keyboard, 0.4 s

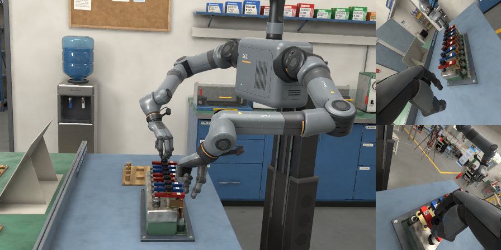R -69 538 1739, 0 100 0, 53 0 -85, 26, tips 16 26 123, 25 68 125, 6 68 125, -13 40 66. L 30 502 1263, -13 98 -11, 66 0 -75, 13, tips 16 -26 123, 25 -67 125, 6 -43 74, -13 -40 67. Base. Camera 719, 1 23 97, 100 -5 0

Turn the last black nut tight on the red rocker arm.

R> e4 x21 thumb 0 4 -1 index 0 -3 -1 middle 0 -5 0
